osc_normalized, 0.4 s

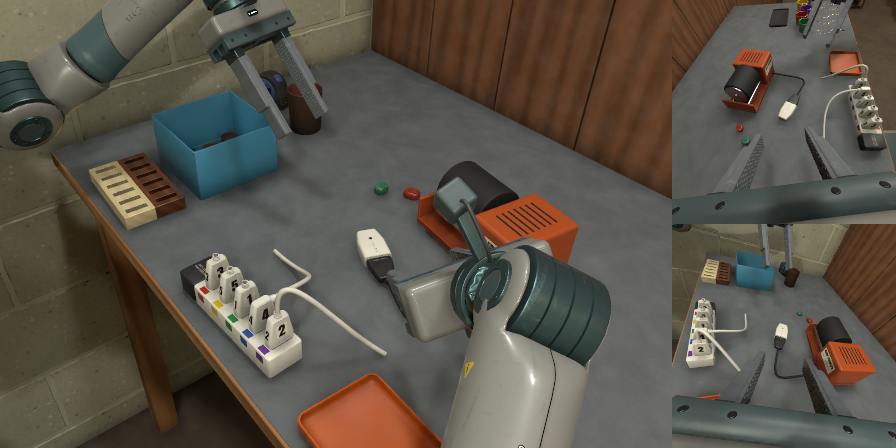R 628 -276 939, 43 68 -59, 89 -41 18, 62. L 712 39 963, 9 -65 -75, -99 -15 1, 68. Camera 213 -582 1399, 53 58 -62, 74 -67 1

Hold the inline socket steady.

[0.209, 0.381, -0.201, 0.138, 0.128, -0.047, 0.03, 0.068, -0.497, -0.273, 0.345, -0.064, -0.568, -0.06]
